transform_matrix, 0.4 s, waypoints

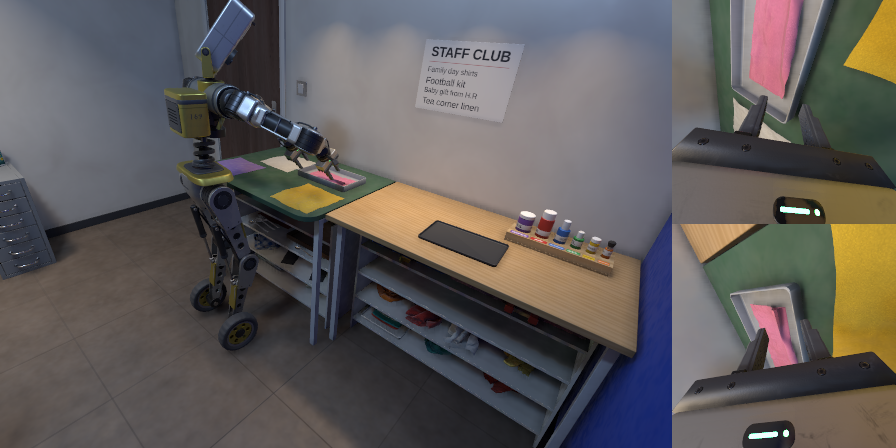R 495 -272 897, 60 8 -79, -78 -11 -61, 46. L 467 -62 896, 61 9 -79, -78 -11 -61, 45. Base. Camera -571 -1420 1451, 61 64 -47, 74 -67 6
right matrix: 0.135 -0.785 0.605 0.495 -0.991 -0.110 0.079 -0.272 0.004 -0.610 -0.792 0.897; gripper: 0.046
left matrix: 0.140 -0.783 0.607 0.467 -0.990 -0.111 0.085 -0.062 0.001 -0.613 -0.790 0.896; gripper: 0.045
base: 0.000 0.000 0.000

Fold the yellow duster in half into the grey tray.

right matrix: 0.150 -0.975 0.165 0.390 -0.989 -0.148 0.027 -0.347 -0.002 -0.167 -0.986 0.910; gripper: 0.054
left matrix: 0.154 -0.975 0.162 0.365 -0.988 -0.152 0.024 -0.137 0.001 -0.163 -0.987 0.910; gripper: 0.054
